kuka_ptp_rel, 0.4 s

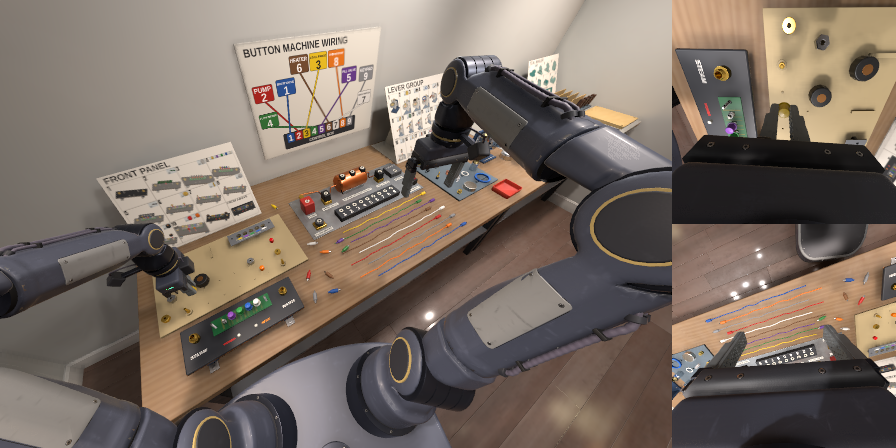R joints 25 2 19 82 -21 94 -8, 380 -366 355, 0 0 -100, 0 100 0, 110. L joints 11 23 7 107 -30 52 -66, 433 276 116, 1 1 -100, 99 17 1, 15. Torso joints 493. Base. Camera 46 -24 704, 62 -20 -75, -31 -95 0

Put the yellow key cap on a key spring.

R: PTP_REL {A1 -0.02, A2 0.08, A3 0.01, A4 -0.06, A5 -0.03, A6 0.01, A7 0.03}
L: PTP_REL {A1 -6.82, A2 -6.59, A3 0.59, A4 16.22, A5 -2.08, A6 -5.86, A7 15.53}
L: GRIP(0.0)
